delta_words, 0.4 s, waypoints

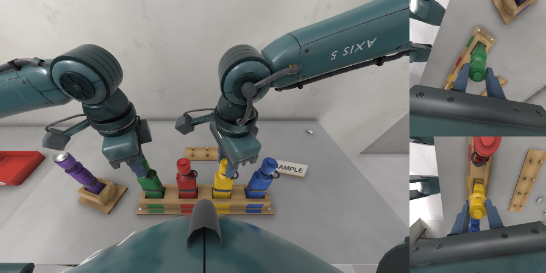R 50 290 196, 0 100 0, -33 0 94, 31. L -150 290 196, 1 100 0, -34 1 94, 31. Base. Head 0 45. Camera 499, 0 71 71, 100 0 0

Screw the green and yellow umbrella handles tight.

R ccw 15 open 11 L left 1 down 1 ccw 15 open 10 B500500500
